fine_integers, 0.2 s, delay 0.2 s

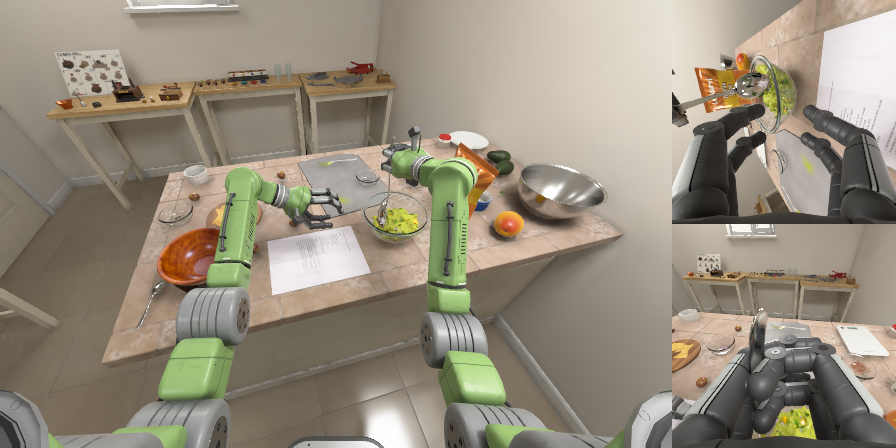R 761 -144 285, 90 36 -27, 38 -92 4, 0, tips 21 26 116, 18 -12 78, -18 -15 81, -18 19 115. L 659 10 149, 18 -83 -53, -11 52 -85, 42, tips 19 29 147, 18 -29 147, -18 -29 147, -18 29 147. Base. Head 0 45. Camera 117 0 647, 71 0 -71, 0 -100 0
76068,-14383,28486,-23000,-4867,-17611,0,2053,2604,11605,1842,-1195,7779,-1842,-1499,8085,-1842,1855,11486,65894,1034,14917,-2796,26490,-14654,4191,1861,2869,14663,1842,-2923,14663,-1842,-2923,14691,-1842,2876,14674,0,0,0,4,7804

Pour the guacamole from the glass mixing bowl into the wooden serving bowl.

76077,-14382,28507,-22989,-4865,-17633,0,1974,3227,10617,1842,-1665,7893,-1842,-1745,8607,-1842,2562,10193,65885,1045,14925,-2794,26490,-14652,4151,1861,2801,14657,1842,-2929,14657,-1842,-2930,14685,-1842,2834,14669,7,3,4,8,7804
